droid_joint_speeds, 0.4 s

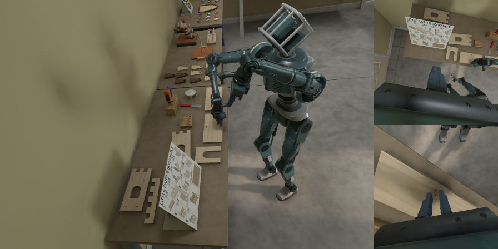R joints 85 42 -124 104 75 -55 53, 399 -208 52, 0 0 -100, -26 97 0, 17. L joints 137 26 -112 38 125 -101 -20, 565 274 653, 33 -22 -92, -56 -83 -1, 0. Torso joints 493. Base. Camera 985 1047 1386, -19 -71 -68, -90 41 -17

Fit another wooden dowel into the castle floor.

[0.05, 0.03, 0.02, 0.05, 0.03, -0.05, -0.01, 0.84, 0.00, 0.00, 0.00, 0.00, 0.00, 0.00, 0.00, 1.00, 0.000, 0.000, 0.000, 0.000]
